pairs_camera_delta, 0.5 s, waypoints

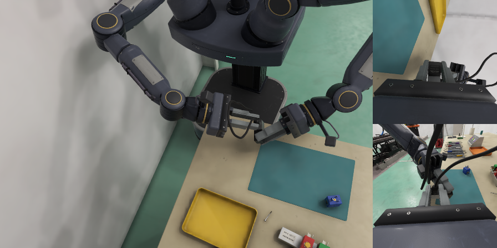R 181 -6 775, 98 20 2, -17 88 -45, 17. L 206 39 782, -84 47 28, -46 -33 -82, 29. Camera 1648, -18 -48 -86

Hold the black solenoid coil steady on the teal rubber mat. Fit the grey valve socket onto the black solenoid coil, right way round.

R: position x=+1 y=-6 z=+3 rotation rx=+6.2 ry=+0.1 rz=-2.6 grip=-17 | L: position x=-3 y=-1 z=+0 rotation rx=+0.0 ry=+0.1 rz=+1.2 grip=-28
